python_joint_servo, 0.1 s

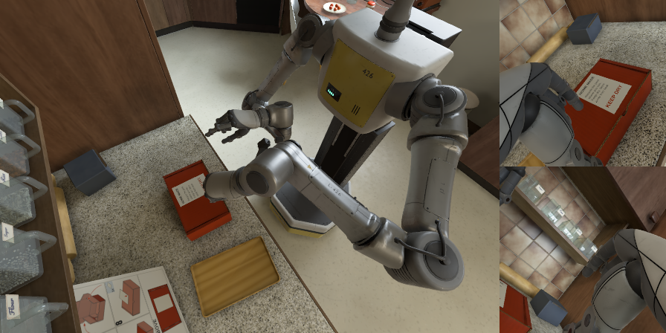R joints 26 21 -53 128 -56 -91 54, 563 -124 1065, 79 -28 -55, 56 -6 83, 46, tips 12 8 134, 16 93 135, 7 47 80, -11 43 71. L joints 68 50 -53 115 69 -69 45, 641 58 1069, -11 -14 -98, -82 57 1, 46, tips 12 -8 134, 16 -94 136, 6 -47 81, -10 -43 71. Torso joints 726. Base. Camera 732 325 1647, -29 -44 -85, -83 55 0
right.servo_j([0.454, 0.358, -0.926, 2.227, -0.979, -1.590, 0.940])
right.gripper.move(0.046)
right.move_thumb(0.012, 0.008, 0.134)
right.move_index(0.016, 0.093, 0.135)
right.move_middle(0.007, 0.047, 0.080)
right.move_ring(-0.011, 0.043, 0.071)
left.servo_j([1.183, 0.872, -0.918, 2.002, 1.211, -1.209, 0.786])
left.gripper.move(0.046)
left.move_thumb(0.012, -0.008, 0.134)
left.move_index(0.016, -0.094, 0.136)
left.move_middle(0.006, -0.047, 0.081)
left.move_ring(-0.010, -0.043, 0.071)
torso.move(0.726)
base.move(0.000, 0.000, 0.000)

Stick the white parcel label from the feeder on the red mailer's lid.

finish()
